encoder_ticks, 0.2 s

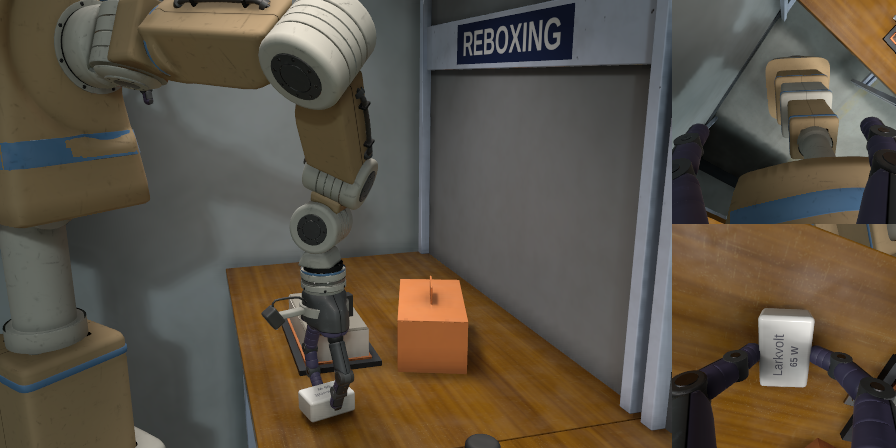R joints 71 94 -122 120 -42 -22 42, 135 -484 36, 0 0 -100, 43 90 0, 38, tips 0 -27 146, 0 28 146. L joints 134 12 -86 112 -84 45 -76, 266 100 424, 0 0 -100, 0 -100 0, 126, tips 0 75 146, 0 -74 147. Torso joints 667. Base. Camera -473 -967 459, 77 59 -24, 60 -80 -2
2851,3114,662,3418,1565,1795,2525,38,0,-27,146,0,28,146,3578,2187,1066,3321,1094,2560,1180,126,0,75,146,0,-74,147,667,0,0,2048

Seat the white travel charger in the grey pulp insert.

2887,3140,731,3475,1447,1804,2546,23,0,-12,142,0,5,139,3578,2187,1066,3321,1094,2559,1180,126,0,75,146,0,-74,147,667,0,0,2048
